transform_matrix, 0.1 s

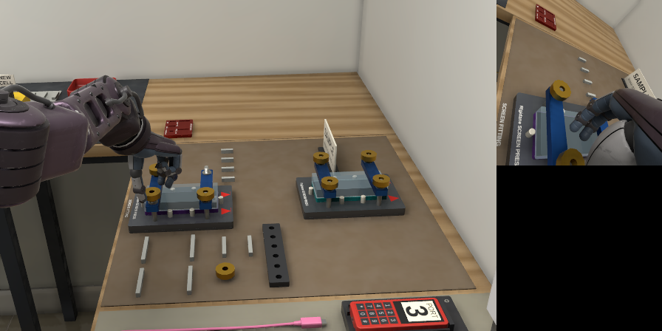R 383 -179 69, 0 0 -100, 85 53 0, 42, tips 10 9 104, 20 63 105, 5 63 105, -8 34 53, -18 33 49. Base. Camera 191 -968 537, 36 80 -48, 91 -42 -2
matrix: -0.528 0.849 -0.003 0.383 0.849 0.528 -0.002 -0.179 0.000 -0.004 -1.000 0.069; gripper: 0.042; thumb: 0.010 0.009 0.104; index: 0.020 0.063 0.105; middle: 0.005 0.063 0.105; ring: -0.008 0.034 0.053; little: -0.018 0.033 0.049
base: 0.000 0.000 0.000

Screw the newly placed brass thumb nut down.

matrix: -0.528 0.849 -0.002 0.385 0.849 0.528 0.000 -0.165 0.001 -0.002 -1.000 0.069; gripper: 0.027; thumb: 0.013 0.018 0.104; index: 0.021 0.064 0.106; ring: -0.008 0.034 0.055
